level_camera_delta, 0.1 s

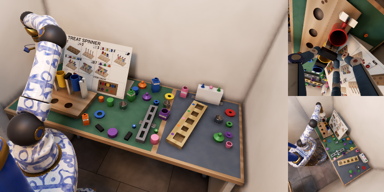R -461 653 986, 23 97 0, 34 -8 94, 32, tips 0 -52 147, 8 6 147, -8 6 147. Base. Camera 838, 3 66 75, 100 -5 0

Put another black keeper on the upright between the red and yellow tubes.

R498511501501501500485t500510499i497494498m503494497
